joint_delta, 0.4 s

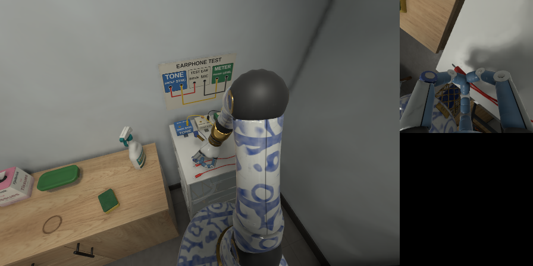R joints -5 24 -10 125 38 44 45, 414 69 34, -6 37 -93, 16 -91 -37, 1, tips 0 -8 129, 9 3 132, -9 2 133. Torso joints 550. Base. Head -9 48. Camera 18 139 692, 66 -10 -74, -16 -99 0

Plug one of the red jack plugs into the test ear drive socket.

R497451502504481490468499t500503499i488495491m512495491 B500500500 E499500
